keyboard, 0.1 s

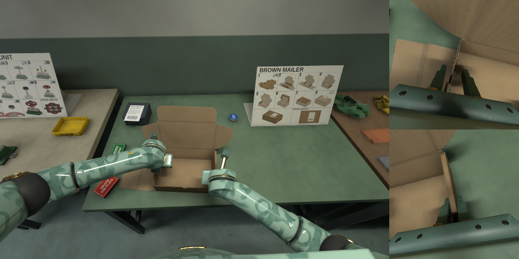R 82 628 294, 2 85 53, 100 1 -6, 14. L -146 632 341, -7 94 34, 100 9 -2, 36. Base. Camera 671, 0 76 65, 100 0 0

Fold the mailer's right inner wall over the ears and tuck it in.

R> x5 L> r5 s1
